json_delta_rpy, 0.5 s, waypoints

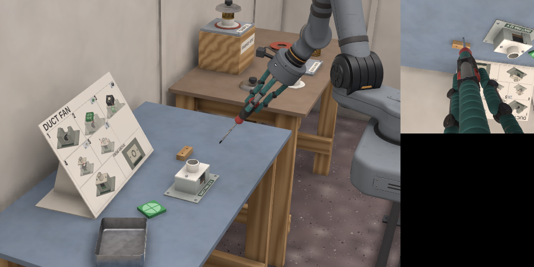R 524 -224 1038, 57 3 -82, -70 55 -46, 31. Base. Camera 2 1384 1792, 35 -82 -45, -91 -40 2

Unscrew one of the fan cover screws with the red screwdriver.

{"arm": {"position": {"x": 78.0, "y": 90.3, "z": 34.5}, "rotation": {"roll": 2.1, "pitch": 25.7, "yaw": -17.6}, "grip": 0.00}, "base": {"forward": 0.1, "left": 0.0, "turn_left": 0.0}}
